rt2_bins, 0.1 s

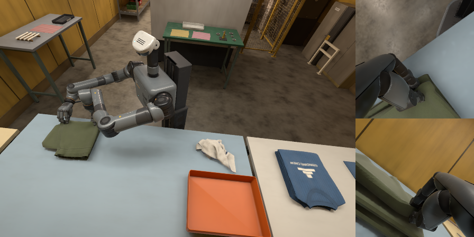R 610 -236 58, 35 55 -76, 40 64 65, 2, tips 11 33 123, 24 50 125, 6 53 127, -13 50 122. L 442 -138 55, 34 55 -76, 40 65 64, 3, tips 20 -33 124, 24 -53 126, 6 -51 125, -13 -48 120. Base. Camera 379 755 959, -39 -55 -74, -86 51 8

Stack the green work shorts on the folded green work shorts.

0 128 128 128 128 128 128 255 126 115 135 129 139 133 128 138 132 128 133 128 128 128 128 128 128 128 255 126 141 135 129 116 133 128 120 130 127 122 129 128 128 128
